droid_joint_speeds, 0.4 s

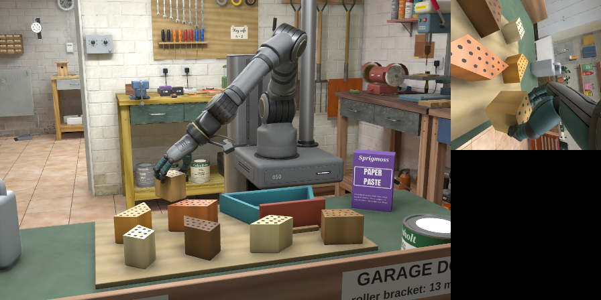R joints 2 34 -47 106 -33 26 41, 336 -392 964, -44 -23 -87, 46 -89 0, 43, tips 13 8 105, 17 64 105, 3 64 105. Torso joints 569. Base. Camera 1501 -549 1286, -95 25 -21, 25 97 -1

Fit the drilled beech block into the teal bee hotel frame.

[-0.31, -0.03, -0.10, -0.18, 0.15, 0.78, 0.37, 0.65, 0.000, 0.000, 0.000, 0.000, 0.000, 0.000, 0.000, 0.000, 0.000, 0.000, 0.000, 0.000, 0.000]
